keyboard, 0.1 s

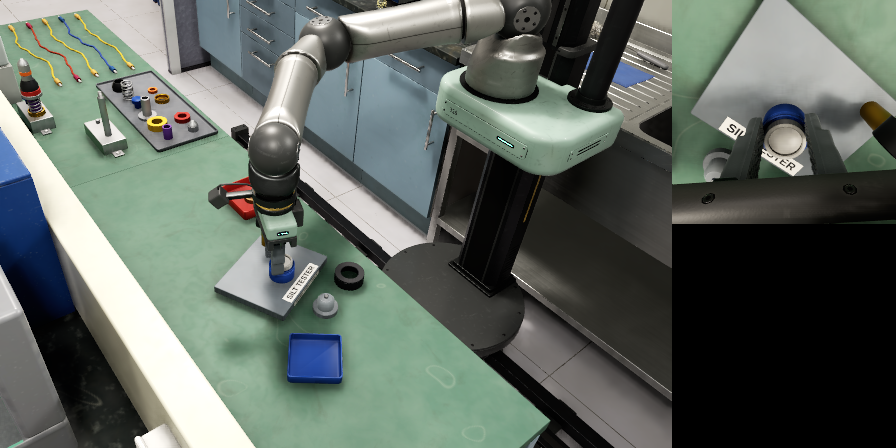R -57 710 734, 0 100 0, -31 0 95, 34. Camera 768, 4 65 76, 100 -7 0

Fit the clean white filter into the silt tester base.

> r1 z13
